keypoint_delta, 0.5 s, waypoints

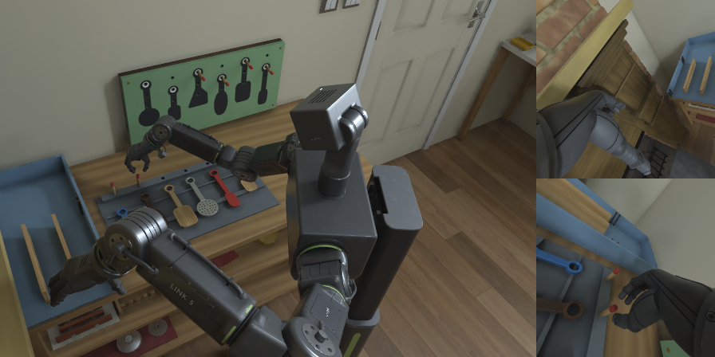R -331 1166 1140, 0 100 1, -99 0 -11, 23, tips 13 22 104, 20 57 105, 5 57 105, -8 34 55, -18 33 50. L -231 730 417, 0 100 0, 100 0 2, 81, tips 13 10 103, 18 -89 104, 3 -90 105, -11 -90 102, -24 -88 86. Base. Camera 1276, 7 71 70, 99 -10 0

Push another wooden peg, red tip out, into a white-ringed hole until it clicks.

R496536500491500499509500501t500505500i500495500m500496500r500500500l500500500 L501500500499499499499499499 B500500500
